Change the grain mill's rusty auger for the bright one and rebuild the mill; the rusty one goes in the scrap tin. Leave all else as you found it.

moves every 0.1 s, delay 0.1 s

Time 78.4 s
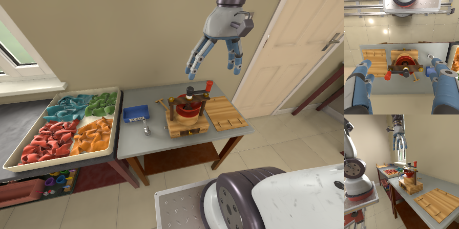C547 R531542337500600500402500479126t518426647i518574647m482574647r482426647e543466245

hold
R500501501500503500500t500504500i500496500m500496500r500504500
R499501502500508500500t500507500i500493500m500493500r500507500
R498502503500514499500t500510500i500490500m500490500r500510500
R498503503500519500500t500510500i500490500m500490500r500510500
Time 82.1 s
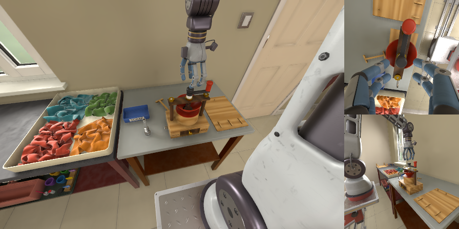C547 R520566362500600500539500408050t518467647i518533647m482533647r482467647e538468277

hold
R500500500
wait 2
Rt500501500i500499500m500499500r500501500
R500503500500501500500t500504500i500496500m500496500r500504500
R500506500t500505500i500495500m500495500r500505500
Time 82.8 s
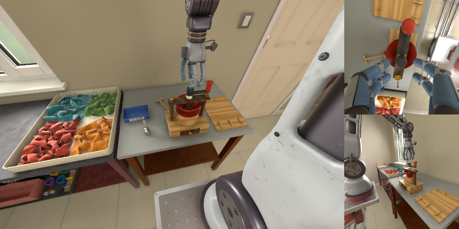C547 R520566362500600500539500408050t518467647i518533647m482533647r482467647e538468277

R501512501500502500500t500505500i500495500m500495500r500505500
R501517501500503500500t500506500i500494500m500494500r500506500
R501520500t500506500i500494500m500494500r500506500
R500519499t500506500i500494500m500494500r500506500
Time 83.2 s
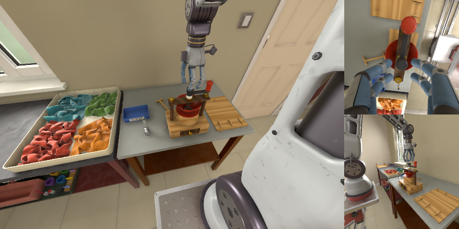C547 R520571362500600500536500407036t518474647i518526647m482526647r482473647e537469280

R500514500t500506500i500494500m500494500r500506500
R500509500t500506500i500494500m500494500r500506500
R500504500t500506500i500494500m500494500r500506500
Rt500506500i500494500m500494500r500506500
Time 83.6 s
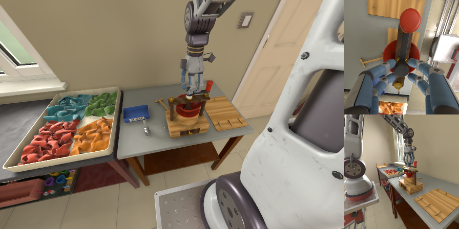C547 R520576362500600500536500407024t518481647i518520647m482520647r482480647e537469281

R500500500t500505500i500494500m500494500r500506500
Rt500501500i500494500m500494500r500506500
Ri500499500m500494500r500501500
Rt500503499i500497499m500498499r500503499
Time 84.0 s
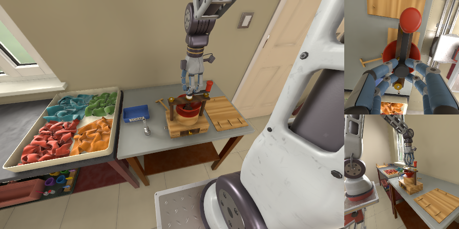C547 R520577362500600500536500407014t519485647i518515647m482514647r482485647e537469281

Rt500508497i500491496m500493497r500509496
Rt500512495i500485493m500487494r500516493
R500500500500498500500t500514494i500482492m500484492r500518492
R500500500500487500500m500485493r500516493
R500499500500473500500
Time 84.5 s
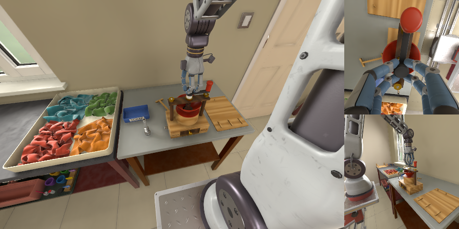C547 R520577362500600500539500408008t519488646i518513646m482510646r482489646e537469282

R500499500500458500500t499510496
R500499500500448500500
R500499500500443500500
R500499500500442500500
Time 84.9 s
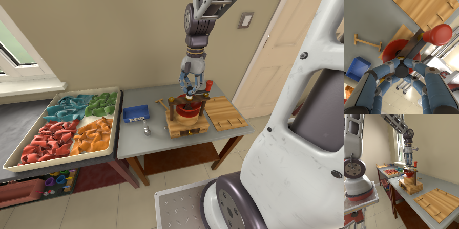C547 R520577362500600500585500448007t520489646i518512646m482510645r482489646e537469281

R500499500500442500500
R500499500499442500500
R500499500499442500500
R500499500500442501500
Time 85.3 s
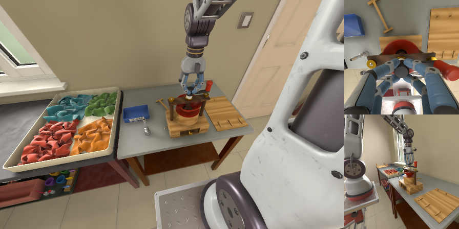C547 R520577362500600500592500538007t520490646i518512646m482510645r482489646e537469282

R500499500500442501500
R499499500500442500500
R499499500500441500500
R499499500499441500500
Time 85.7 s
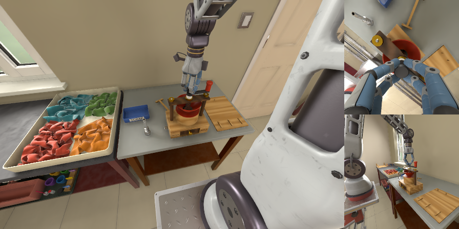C547 R520577362500600500543500590007t520490646i518512646m482510646r482489646e537469281

R499499500499442500500
R499499499500442500500
R499499499500442500500
R499499499500442500500
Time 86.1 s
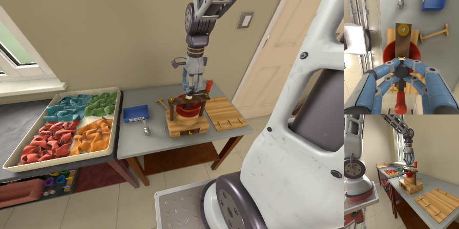C547 R520577362500600500453500588007t520490646i518512646m482510646r482489646e537469281

R499499499499442500500
R500499499500442500500
R500499499500442500500
R500499499500442500500
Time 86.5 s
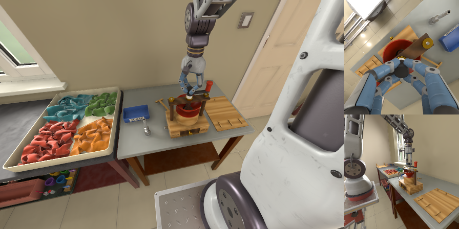C547 R520577363500600500403500524007t520490646i518512646m482510646r482489646e537469281

R500499499499442500500
R500499499499442500500
R500499499500442500500
R500499499500442500500
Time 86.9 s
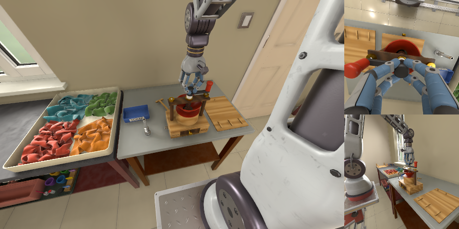C547 R520577363500600500417500444007t520490646i518512646m482510646r482489646e537469282

R500499499500442500500
R500499499500443500500
R500499499500449500500
R501499499500458500500
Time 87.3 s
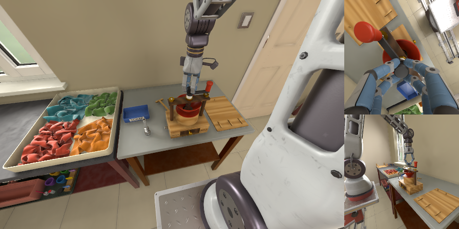C547 R520577362500600500474500404007t520490646i518512646m482510646r482489646e537469282

R501499499500475500500
hold
hold
hold
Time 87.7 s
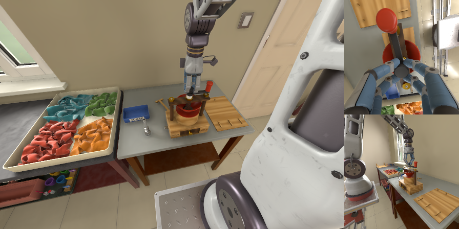C547 R520577362500600500504500400007t520489646i518512646m482510645r482489646e537469281

R500499500500501500500t499508496i500486494m500489495r500512495
R500499500500502500500t499501498i500495497m500497498r500504498
R501499500500504500500t499493500i500505500m500507500r500494500
R501499500500506500500t499491501i500508501m500511501r500491501
R500499500500511500500t499491501i500509501m500511501r500490501
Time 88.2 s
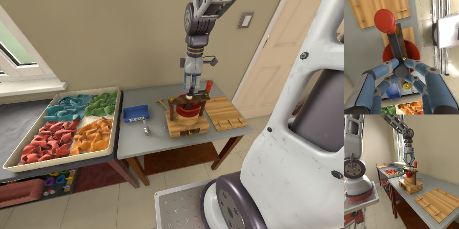C547 R520577362500600500500500400013t519485646i518514646m482513645r482487646e537469281

R500500500500519500500i500507501m500508501r500492501
R500500500500534500500t500499500i500502500m500503500r500497500
R500500500500549500500m500499500
R500500500500556500500t500501500m500499500r500501500
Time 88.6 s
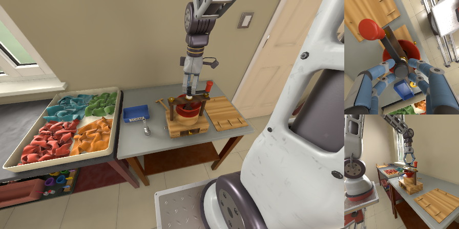C547 R520576362500600500464500407027t519479647i518521647m482522646r482478647e537469281

R500500500500558500500r500501500
R500500500500558500500
R500500500500558500500
R500500500500558500500
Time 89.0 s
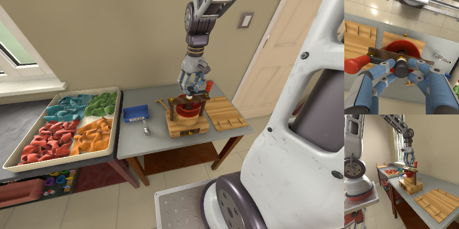C547 R520576362500600500407500464026t519479647i518521647m482521646r482479646e537469281

R500500500500558500500
R500500500500558500500
R500500500500558500500
R500500500500558500500
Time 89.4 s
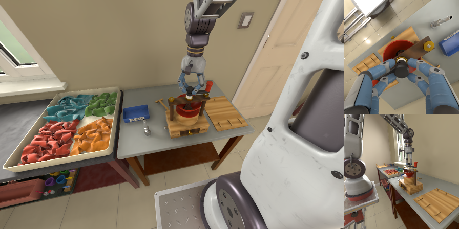C547 R520576362500600500416500554026t519479647i518521647m482521646r482479646e537469281

R500500500500558500500
R500500500500558500500
R500500500500558500500
R500500500500558500500
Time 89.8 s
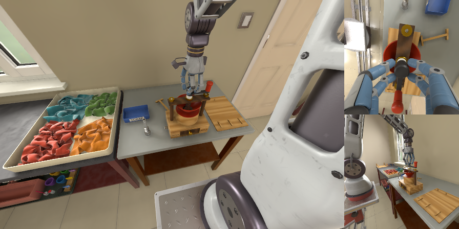C547 R520576362500600500474500596026t519479647i518521647m482521646r482479646e537469281

R500500500500558500500
R500500500500557500500
R500500500500557499500
R500500500500558499500
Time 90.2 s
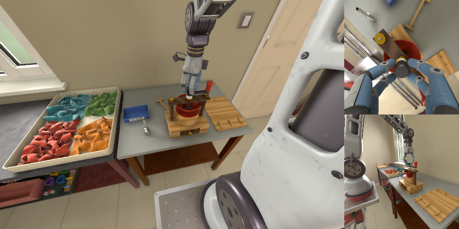C547 R520576362500600500562500579026t519479647i518521647m482521646r482479646e537469281

R500500500500558500500
R500500500501558500500
R500500500501558500500
R500500500500558500500
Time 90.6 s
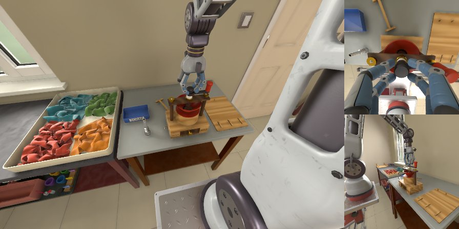C547 R520577362500600500599500517026t519479647i518521647m482521646r482479646e537469281

R500500500500558500500
R500500500500558500500
R500500500500557500500
R500500500500554500500
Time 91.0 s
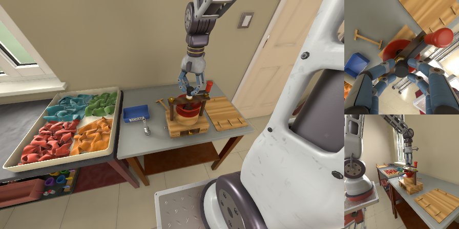C547 R520577362500600500572500431026t519479647i518521647m482521646r482479646e537469281

R500500500500546499500
R500500500500528499500
R500500500500511500500
hold
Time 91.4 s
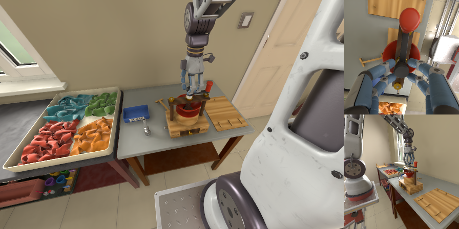C547 R520576362500600500536500407026t519479647i518521647m482521646r482479646e537469281

hold
R500500500500498500500t500502500i500498500m500499500r500501500
R500500500500495500500t500505500i500495500m500495500r500505500
R500500500500489500500i500495500
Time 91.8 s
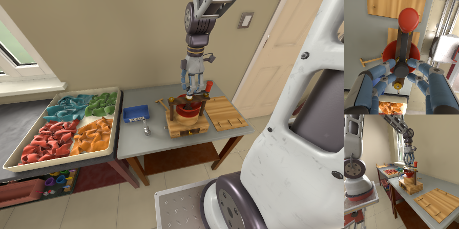C547 R520576362500600500538500408022t519481647i518519647m482520646r482480646e537469281

R500500500500481500500t500505500i500495500m500495500r500505500
R500500500500466500500t500505500i500495500m500495500r500505500
R500500500500452500500t499500500i500495500m500495500r500505500
R499500500500444500500t500498500i500495500m500500501r500500499
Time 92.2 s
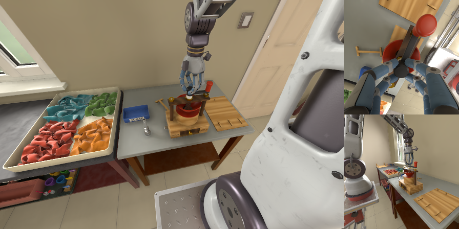C547 R520576362500600500568500427012t519487647i518514647m482515647r482485647e537469281

R499500499500442500500t499501499i500499499m500499499r500502499
R500500500500442500500t500508498i500492497m500493497r500508497
R500500500499442500500t500512496i500485493m500486494r500514495
R500500500499442500500t500512496i500482492m500486494r500515494
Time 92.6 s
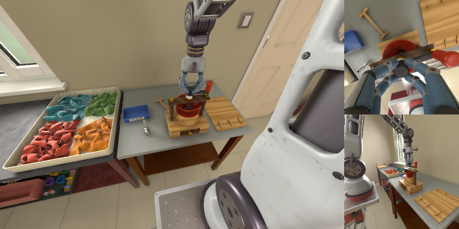C547 R520576362500600500599500511009t519488646i518513647m482512646r482488646e537469281

R500500500500442500500i500483492m500486494
R500499500500442501500t499509496i500482492m500486494r500513495
R500499500500442500500t499509496i500484493r500514494
R500499500500442500500
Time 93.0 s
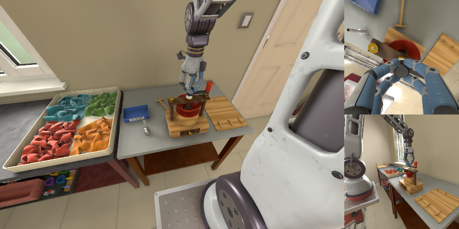C547 R520577362500600500566500575007t520489646i518512646m482510645r482489646e537469281

R499499500500441500500t499508496i500486494m500489495r500511495
R499499500499442500500t499506497i500488495m500491496r500510496
R500499499499442500500t499508496i500486494m500489495r500511495
R500499499500442500500t499509496i500485493m500487494r500513494
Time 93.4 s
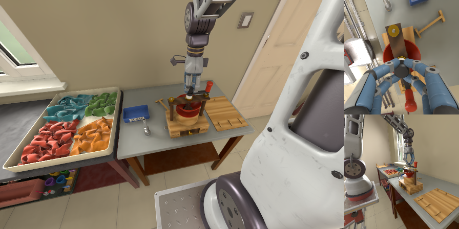C547 R520576362500600500489500599007t519489646i518513646m482511645r482489646e537469281

R500499499500442500500i500484493m500486494r500514494
R499499499499442500500
R499499499499442500500t499509496
R500499499500442500500
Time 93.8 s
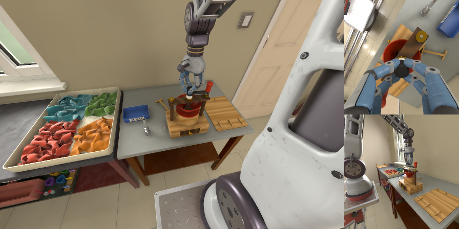C547 R520576362500600500419500559007t519489646i518512646m482511645r482489645e537469281

R500499499500442500500
R500499499499442500500
R500499499499442500500
R500499499500442500500
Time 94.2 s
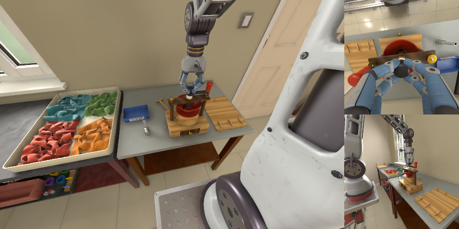C547 R520576363500600500405500470007t520489646i518512646m482510645r482489645e537469281

R500499499500442500500
R500499499500441500500
R500499499499442500500
R500499499500445500500
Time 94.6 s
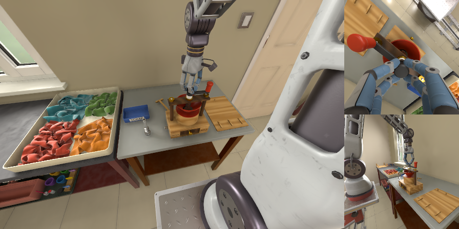C547 R520576362500600500450500413007t520489646i518512646m482510645r482489646e537469281

R500499499500452500500
R500499499500470500500t499508497i500487495m500490496r500512495
Rt499509496i500485494m500489495r500513494
Rm500488494r500514493
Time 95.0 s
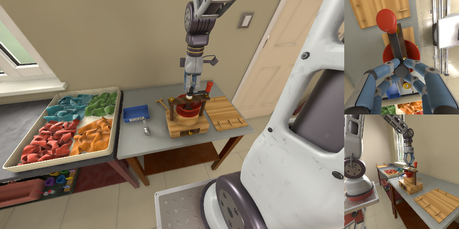C547 R520576362500600500503500400007t520489646i518512646m482510645r482489646e537469281

Rt499510495i500484493
Rt499508497i500488495m500491496r500511496
R500500500500501500500t500503499i500496499m500497499r500504499
R500500500500502500500t500499500i500501500m500501500r500500501
R500500500500503500500r500499500
R501500500500505500500t500499500i500501500m500501500
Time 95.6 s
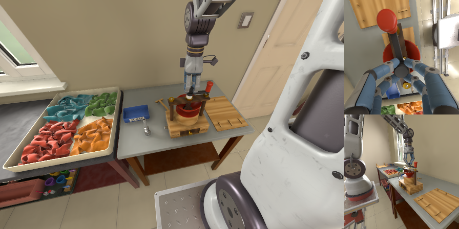C547 R520576362500600500501500400010t520487646i518513647m482512646r482488646e537469281

R501500500500511500500r500499500
R500500500500519500500t500497500i500503500m500503500r500497500
R500500500500534500500t499493500i500507500m500507500r500492500
R500500500500549500500t499492500i500508499m500509500r500491500
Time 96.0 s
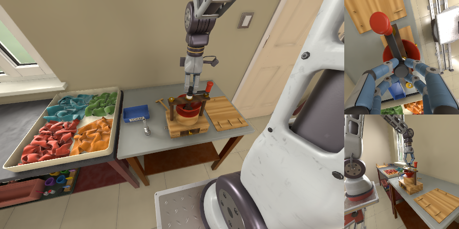C547 R520576362500600500486500401013t520486646i518515647m482513646r482486646e537469281

R501500500500556500500t499495500i500505500r500492500
R500500500500558500500i500502500m500503501r500498500
R500500500500558500500t499500500i500499500
R500500500500558500500i500499500
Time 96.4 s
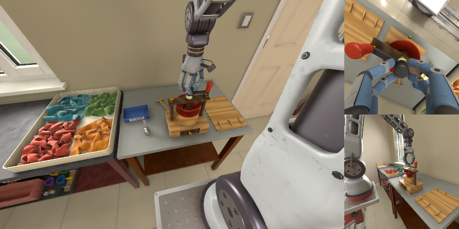C547 R520576362500600500422500437027t519479646i518521646m482521646r482478646e537469281

R500500500500558500500t500501500
R500500500500558500500
R500500500500558500500
R500500500500558500500
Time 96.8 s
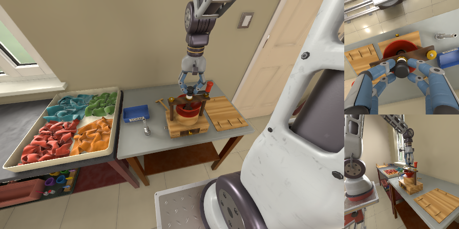C547 R520576362500600500401500516025t519480646i518521646m482521647r482479646e537469281

R500500500500558500500
R500500500500558500500
R500500500500558500500
R500500500500558500500
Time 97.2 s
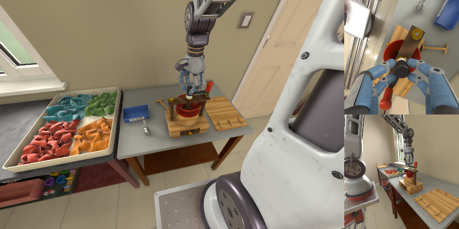C547 R520576362500600500445500584025t519480646i518521646m482521647r482479646e537469281

R500500500500557500500
R500500500500557500500
R500500500500558500500
R500500500500558499500
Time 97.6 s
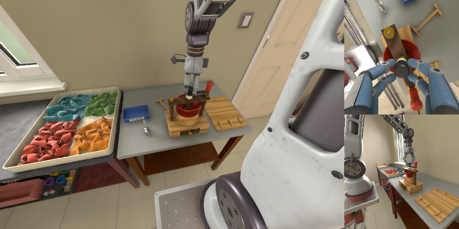C547 R520576362500600500524500597025t519480646i518521646m482521647r482479646e537469281

R500500500500558499500
R500500500501558500500
R500500500501558500500
R500500500500558500500
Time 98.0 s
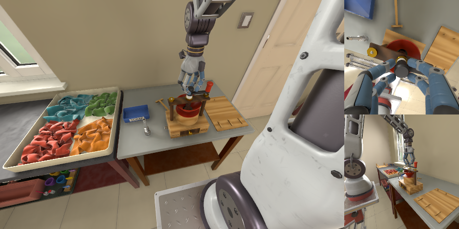C547 R520576362500600500588500547025t519480646i518521646m482521647r482479646e537469281

R500500500500558500500
R500500500500558500500
R500500500500558500500
R500500500500557500500
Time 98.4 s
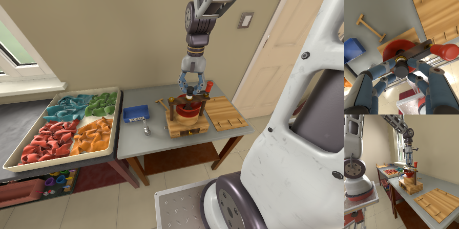C547 R520576362500600500594500466025t519480646i518521646m482521647r482479646e537469281

R500499499500553499500
R499500500500546499500
R499500500500529500500
R500500500
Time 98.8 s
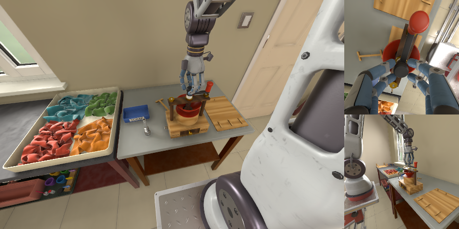C547 R520576362500600500545500411025t519480646i518521646m482521647r482479646e537469281

hold
hold
R500500500500498500500t500501500i500499500m500498500
R500500500500495500500t500504500i500495500m500495500r500504500
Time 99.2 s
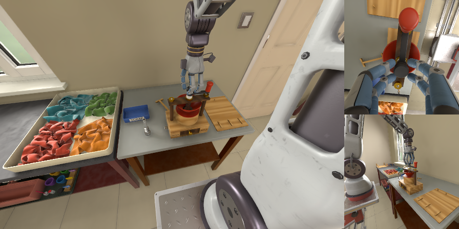C547 R520576362500600500536500407025t519480646i518521646m482521647r482479646e537469281

R500500500500490500500t500504500m500495500
R500500500500482500500t500504500i500495500m500495500
R500500500500466500500t500504500i500495500m500495500r500504500
R500500500500451500500t500499500i500495500m500495500
